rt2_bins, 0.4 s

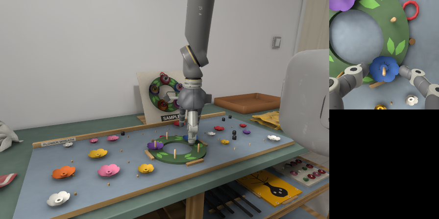R 550 -123 50, 0 0 -100, 76 -64 0, 54, tips 0 -40 176, 30 111 168, 0 38 178, -30 113 166. Base. Camera 79 352 327, 77 -58 -27, -60 -80 0

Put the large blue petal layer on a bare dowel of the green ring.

0 128 128 128 128 128 128 166 128 125 129 128 128 128 128 132 129 128 128 128 128 128 128
